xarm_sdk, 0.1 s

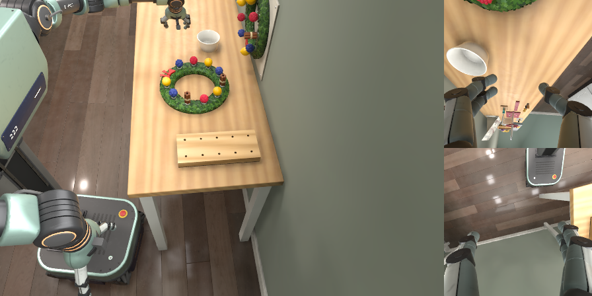R 397 -330 342, 0 0 -100, 0 100 0, 126, tips 0 -75 146, 12 74 147, -12 74 147. L 373 771 186, -12 46 -88, -97 -26 -1, 69, tips 0 44 145, 12 -42 147, -12 -43 147. Base. Camera 641 -489 1048, 0 57 -82, 99 8 6
right.set_servo_cartesian([396.8, -330.5, 342.2, 180.0, -0.1, -180.0])
right.set_gripper_position(850)
right.move_thumb(0.0, -74.9, 145.6)
right.move_index(11.5, 73.6, 146.7)
right.move_middle(-11.5, 73.6, 146.7)
left.set_servo_cartesian([372.7, 771.3, 186.2, -179.4, 28.6, -74.6])
left.set_gripper_position(466)
left.move_thumb(0.0, 43.6, 145.5)
left.move_index(11.5, -42.5, 146.7)
left.move_middle(-11.5, -42.7, 146.6)
base.move(0.0, 0.0, 0.0)

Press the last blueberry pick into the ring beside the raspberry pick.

finish()
